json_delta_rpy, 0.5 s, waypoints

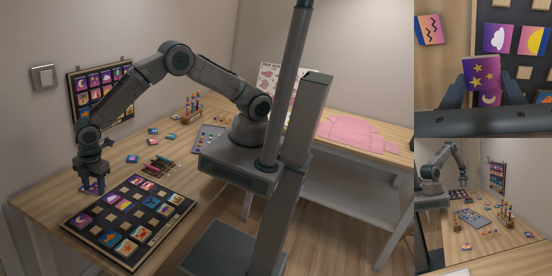R 396 519 889, 1 0 -100, -99 -17 -1, 49. Base. Camera -259 1006 1536, 40 -78 -48, -86 -50 9

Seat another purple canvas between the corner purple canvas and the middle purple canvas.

{"arm": {"position": {"x": -21.2, "y": 25.6, "z": -7.7}, "rotation": {"roll": 0.0, "pitch": 0.3, "yaw": -8.7}, "grip": 0.39}}
